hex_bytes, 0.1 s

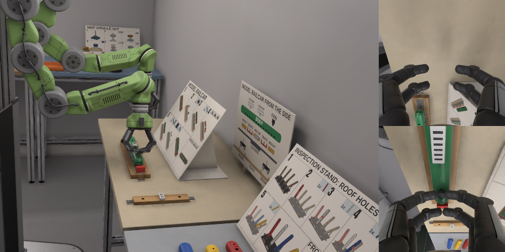R -126 615 1409, 5 96 -26, 97 2 26, 10, tips 18 -14 131, 18 12 131, -18 9 130, -18 -8 130. L -155 584 1832, 1 100 0, 96 -1 27, 45, tips 18 31 131, 18 -31 130, -18 -31 131, -18 30 130. Base. Camera 681, 3 33 94, 100 -9 0

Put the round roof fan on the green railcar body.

80A80281C800800800FFF800800800800800800800800800800800800800800800800800800A34800800800800800800800800800800800800800800800
